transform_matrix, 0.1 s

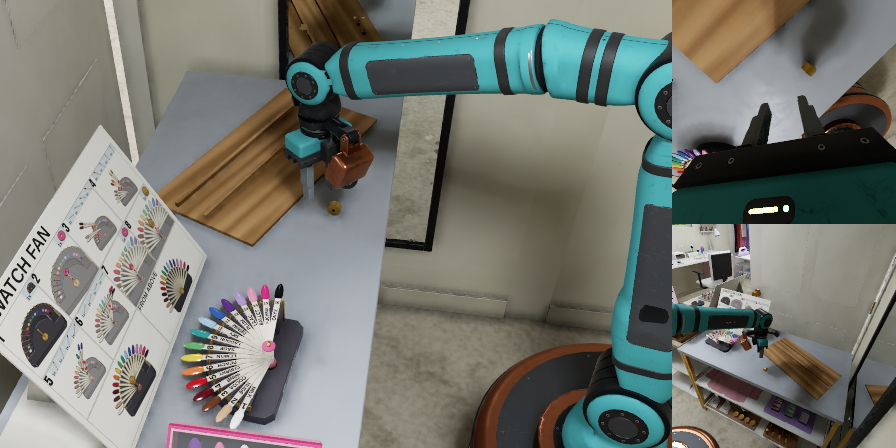R 567 -341 860, -3 4 -100, -86 -52 0, 38. Camera 697 738 1729, -11 -74 -66, -99 12 3
matrix: 0.515 -0.857 -0.026 0.567 -0.856 -0.516 0.041 -0.341 -0.048 0.001 -0.999 0.860; gripper: 0.038

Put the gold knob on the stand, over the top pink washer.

matrix: 0.310 -0.948 -0.066 0.554 -0.924 -0.317 0.214 -0.364 -0.224 -0.006 -0.975 0.848
